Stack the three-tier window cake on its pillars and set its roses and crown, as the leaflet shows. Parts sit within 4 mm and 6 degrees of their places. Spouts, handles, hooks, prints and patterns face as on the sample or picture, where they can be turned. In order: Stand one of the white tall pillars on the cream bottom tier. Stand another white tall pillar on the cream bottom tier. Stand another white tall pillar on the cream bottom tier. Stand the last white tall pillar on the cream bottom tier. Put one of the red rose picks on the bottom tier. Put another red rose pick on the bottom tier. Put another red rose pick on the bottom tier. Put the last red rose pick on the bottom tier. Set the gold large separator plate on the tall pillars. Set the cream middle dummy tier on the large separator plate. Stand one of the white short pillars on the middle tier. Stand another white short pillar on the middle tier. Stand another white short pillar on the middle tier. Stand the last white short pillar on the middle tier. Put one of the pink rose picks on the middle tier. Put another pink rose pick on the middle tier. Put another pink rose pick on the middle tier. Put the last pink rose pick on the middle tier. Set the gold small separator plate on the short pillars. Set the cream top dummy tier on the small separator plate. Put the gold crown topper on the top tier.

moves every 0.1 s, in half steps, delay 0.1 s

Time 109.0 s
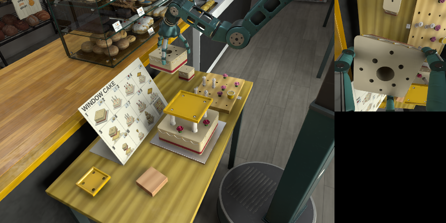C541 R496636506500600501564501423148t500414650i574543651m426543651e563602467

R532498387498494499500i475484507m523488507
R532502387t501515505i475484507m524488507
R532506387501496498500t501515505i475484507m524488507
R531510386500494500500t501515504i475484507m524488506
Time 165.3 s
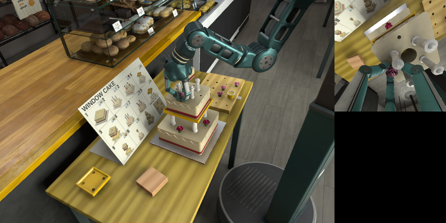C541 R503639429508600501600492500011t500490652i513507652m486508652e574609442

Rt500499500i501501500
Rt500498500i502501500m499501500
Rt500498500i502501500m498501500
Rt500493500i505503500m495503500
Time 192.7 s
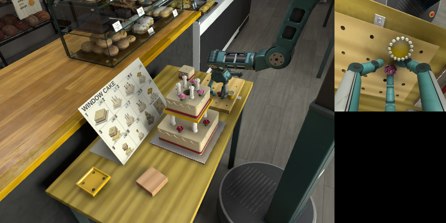C541 R554692501500600500435500424036t500474652i523513652m477513652e597615454

hold
Rt500504500i496498500m504498500
Rt500504500i496498500m504498500
Rt500504500i496498500m504498500
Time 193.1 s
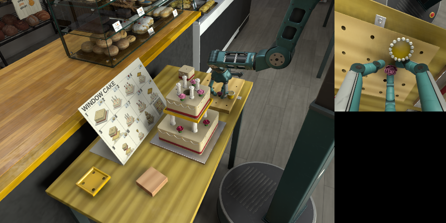C541 R554692501500600500436500423027t500478652i519511652m481511652e597615454

Rt500504500i496498500m504498500
Rt500504500i496498500m504498500
Rt500504500i496498500m504498500
Rt500504500i496498500m504497500
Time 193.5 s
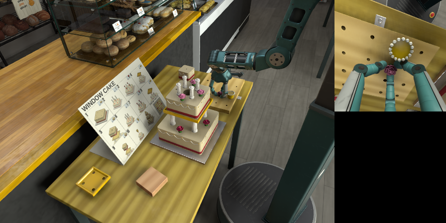C541 R554692501500600500436500423017t500483652i515509653m486508653e597615454

Rt500504500i496497500m505497500
Rt500501500i498499499m502499499
Rt500503498i494497496m506497496
Rt500506497i490494494m510494494
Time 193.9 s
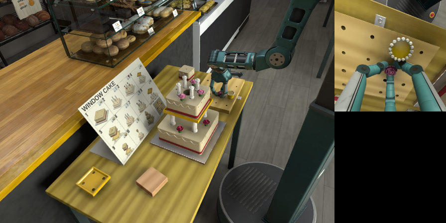C541 R554692501500600500436500423013t500485653i513508653m487507653e597615454

R500496500t500508496i489493494m512493493
R500474500m511494494
R500448500t500506497
R502432501
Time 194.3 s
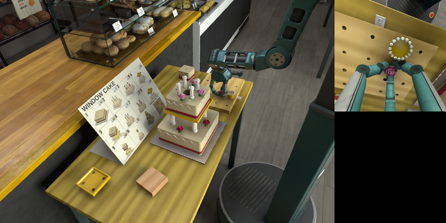C541 R554688501500600500436500423011t500487651i512507652m488507652e598615453

R503432499
R500444500498498499500
R496458500
R493478501
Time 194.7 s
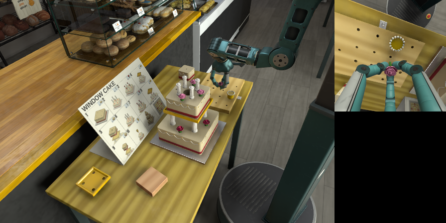C541 R554676501500600500436500423011t500487651i512507652m488507652e599615453

R493494501
hold
R497502501
hold
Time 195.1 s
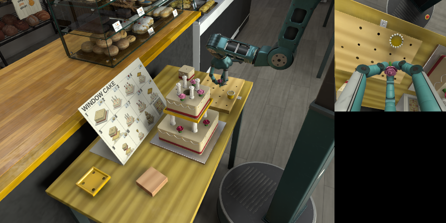C541 R553674501500600500436500423011t500487651i512507652m488507652e598615453

R500500500
B499500501
B493500510
B481500526
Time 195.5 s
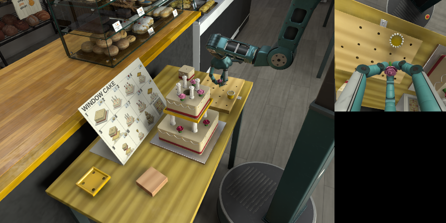C541 R553674501500600500437500423011t500487651i512507652m488507652e599615452

R502498496 B468499545
R504496491502498501500 B457498559
B452497566
B452497566
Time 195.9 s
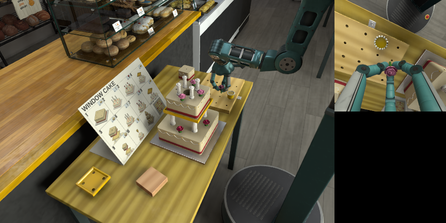C541 R554674481500600500448500414011t500487651i512507652m488507652e608615438

B457498559
B466498545
B479499529
hold
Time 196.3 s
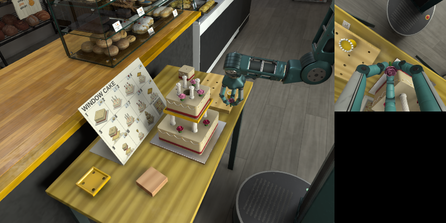C541 R561674457500600500463500407011t500487651i512507652m488507652e618615425

R495502506
hold
R497502503
R501500499500502500500
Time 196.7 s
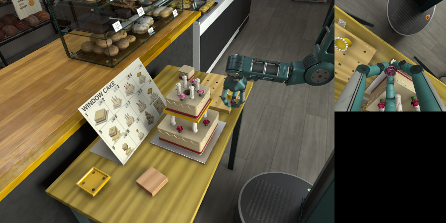C541 R559674458500600500463500407011t500487651i512507652m488507652e618615425

hold
hold
R500500500
hold
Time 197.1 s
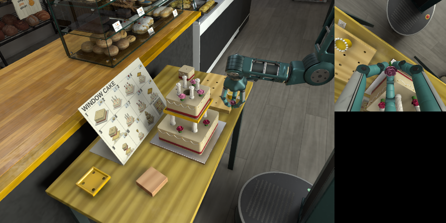C541 R560674457500600500462500407011t500487651i512507652m488507652e617615425

Ri489495494m512495494
Ri489495494m512495493
R501488499i489495494m512495493
R499474499500496500500i489495494m511495494
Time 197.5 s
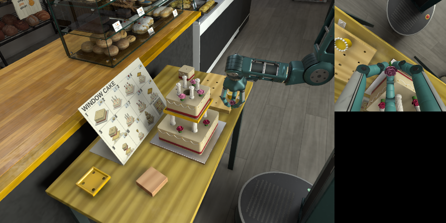C541 R560673457500600500462500407011t500487651i512507652m488507652e617615425

R490448499499488501500i489495494m511495494
R482420499499478501500i489495494m511495494
R469404496497470500500i489495494m511495494
R456400492497468500500i489495494m511495494
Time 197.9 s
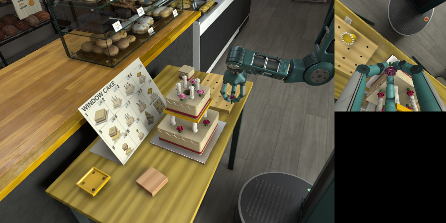C541 R557661457499600499473499404011t500487651i512507652m488507652e615615426

R441404490497468503500i489495494m511495494
R429410489497468503500i489495494m511495494
R422416488496468502500i489495494m511495494
R416422488496470502500i489495494m511495494
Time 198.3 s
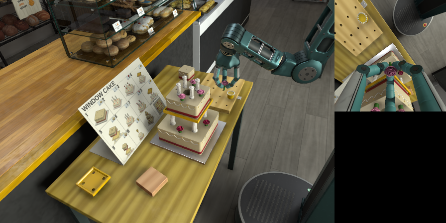C541 R542639454498600496499496400011t500487651i512507652m488507652e601611428

R412428487497472503500i489495494m511495494
R409434484497474503500i489496494m511495494
R406438485497482503500i489496494m511495494
R406442485497490503500i489496494m511495494
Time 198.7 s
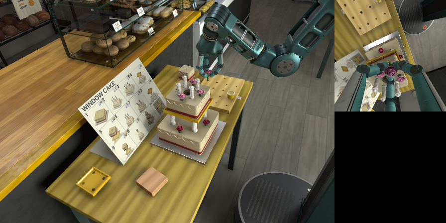C541 R526626452498600494516495401011t500487651i512507652m488507652e582603430

R407452486499502501500i489496494m511495494
R413466486499512501500i489496494m511495494
R424494488499514501500i489496495m511495494
R439522490497510503500i489496495m511495494
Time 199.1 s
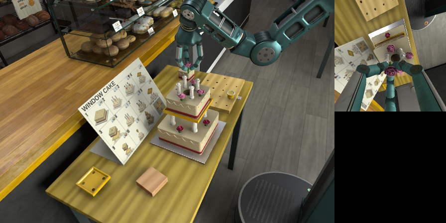C541 R507618449497600493513494401011t500487651i512507652m488507652e566591429

R459548492496512502500i489496495m511495494
R476560497497516500500i489496494m511495494
R490554499499514501500i489496494m511496494
R497536500499510501500i489496494m511496494
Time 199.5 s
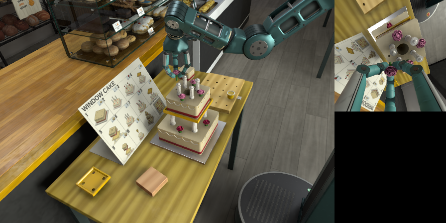C541 R499628448497600491504492400011t500487651i512507652m488507652e564589429

R500518500i489496495m511496494
Ri489496495m512496494
Ri489496495m512496494
Ri489496494m512496494
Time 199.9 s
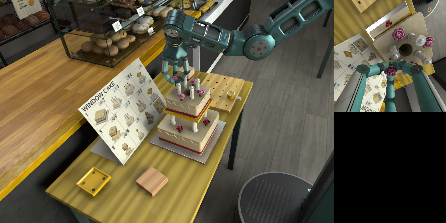C541 R499631447496600491501491400011t500487651i512507652m488507652e565589429

Ri489496494m512496494
Ri489496494m512496494
Ri489496495m512496494
Ri489496495m512496494
Ri489496495m512496494
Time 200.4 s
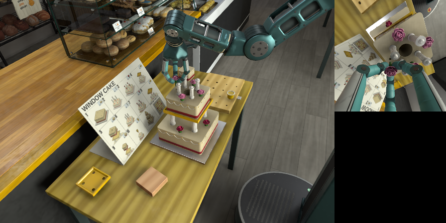C541 R499631447496600491501491400011t500487651i512507652m488507652e565589429

R501508499503500500500i489496494m512496494
R501518499506500500500i489496494m512496494
R501522499i489496494m512496494
R500520500i489496495m512496494
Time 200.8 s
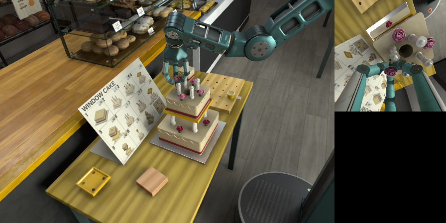C541 R499634447496600493501493400011t500487651i512507651m488507652e565590428

R500522500i489496495m512496494
R500526500i489496495m512496494
R500518500i489496495m512496494
R500508500i488496495m512496494
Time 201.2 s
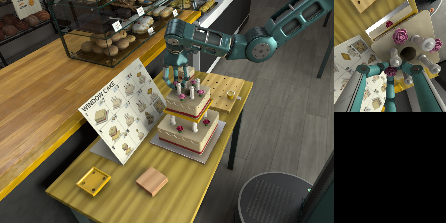C541 R499638447496600493501494400011t500487651i512507652m488507652e566591428

Ri488496494m512496494
Ri488496494m512496494
Ri488496494m512496494
Ri489496494m512496494
Ri489496494m512496494
Ri489496494m512496494
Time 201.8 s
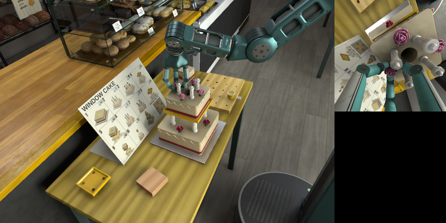C541 R499639447496600494501494400011t500487651i512507652m488507652e566591428

Ri490497495m511496495
Rt500502499i495498498m505498498
Rt500499500i500500501m499500500
Rt500499500i501501500
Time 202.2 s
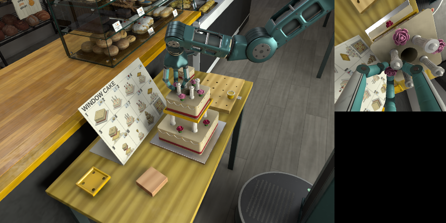C541 R499639447496600494501494400012t500486652i513507652m488507652e566591428

Rt500498500i501501500m499501500
Rt500498500i502501499m498501499
Rt500496500i503502500m497502500
Rt500491500i508505500m492505500
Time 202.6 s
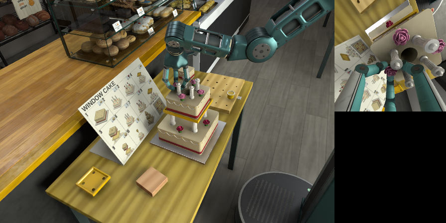C541 R499639447496600494501494400017t500483652i515509652m485508652e566591428

Rt500491501
hold
Rm497502500
Rt500498500
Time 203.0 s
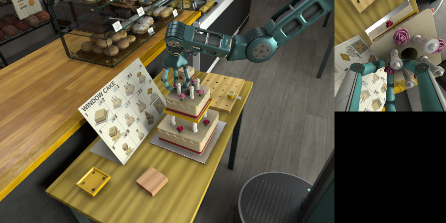C541 R499639447496600494501494400034t500475652i522513652m478513652e566591428

Rt500498500
R501494501
R501486501
R500470500
R500456500t500499500i502501500m498501500
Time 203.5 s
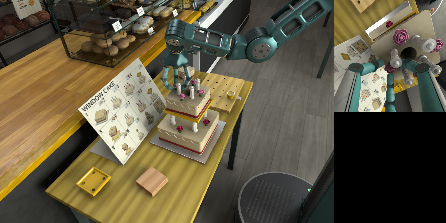C541 R499636447496600493501494400035t500474652i522513652m478513652e566591428

R499444510501492499500t500493500i507504500m493504500
R501440525503484500500t500488500i511506500m489506500
R504446555503476500500t500484500i514508500m486508500
R508462583504470498500t500482500i516509500m484509500
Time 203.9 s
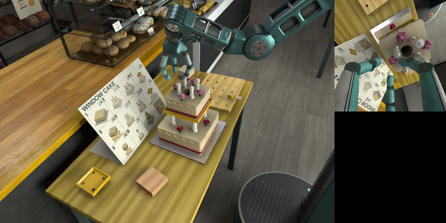C541 R499624453497600495511495401057t500462652i532518652m468518652e564589431

R508480604504466498500t500482500i517510500m484510500
R508494613503466500500t500482500i517510500m483510500
R508504616504466501500t500482500i517510500m483510500
R510510611506466500500t500482500i516509500m483510500
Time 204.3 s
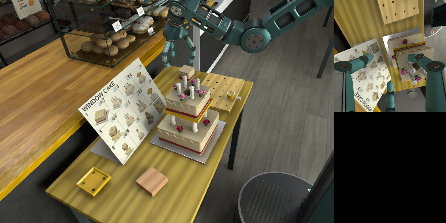C541 R501622476499600497535497406103t500440653i552530653m448530653e566588442

R509512609504466498500t500485500i514508500m486508500
R508512607503466500500t500489500
R507512596504470501500
R507510579504476501500
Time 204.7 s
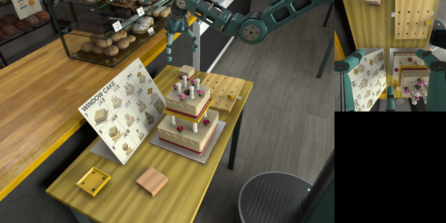C541 R503624498500600499556499417135t500424653i565538653m435538653e568586454

R504506555503484500500t500501500
R502504534501490501500t500501500
R502502515501494501500
hold
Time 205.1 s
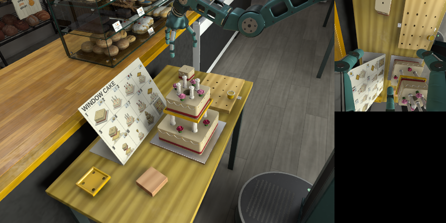C541 R504626506500600500564500423135t500424653i565538653m435538653e569584459

R500500500
hold
hold
B502500503
B507500512
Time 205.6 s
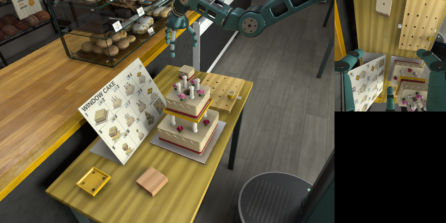C541 R503625507500600500564501423135t500424653i565538653m435538653e569584459

B513500524
R496502499 B519501539
B525501552
B530502562
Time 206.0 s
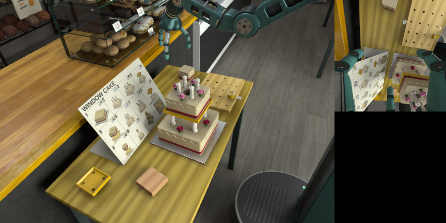C541 R487625497499600500571501429135t500424653i565538653m435538653e559584456

R496502498 B535503572
R496500495 B539504580
B542504583
B544505586
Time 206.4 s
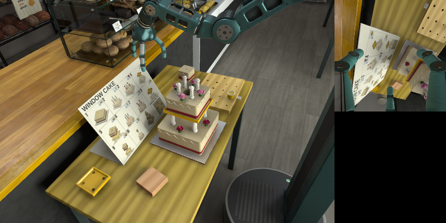C541 R458625469500600500584501446135t500424653i565538653m435538653e538584446

B545505588
B546505588
B546505584
B545505582
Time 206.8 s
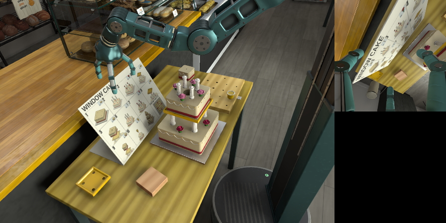C541 R433625430500600500595500468135t500424653i565538653m435538653e516584427

B542505576
B539505569
B535504560
R502498502 B531503551
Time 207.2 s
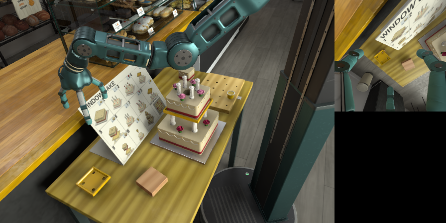C541 R419626394500600500599500488135t500424653i565538653m435538653e501584407

B525503541
R502498504 B520503533
B514502522
R504498504 B507502511
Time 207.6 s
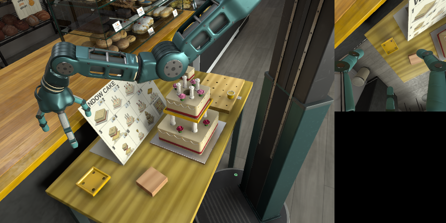C541 R415626378500600500600500497135t500424653i565538653m435538653e495583397

R504498506
hold
hold
hold
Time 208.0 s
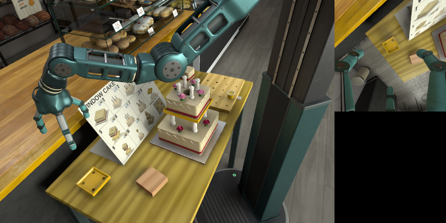C541 R416625379499600500600501497135t500424653i565538653m435538653e495584397

hold
hold
hold
hold
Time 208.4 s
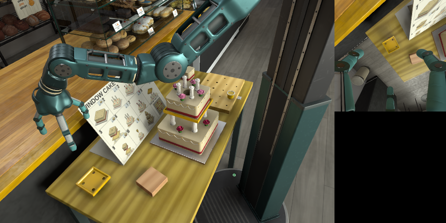C541 R415626378500600500600500497135t500424653i565538653m435538653e495584396

hold
R500502500 B500500500
R500512500e500512500
R500526500e500526500
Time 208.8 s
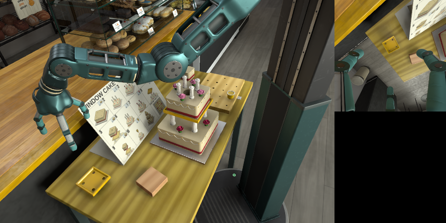C541 R416626378499600500600501497135t500424653i565538653m435538653e495584396

R500538500e500538500
R500546500e500542500
R500552500e502544500
R500548500e502544500
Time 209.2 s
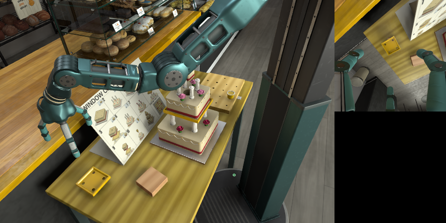C541 R416637378500600500600500497135t500424653i565538653m435538653e495593396

R500542500e500544500
R500540500e500544500
R500542500e500544500
R500544500e500544500
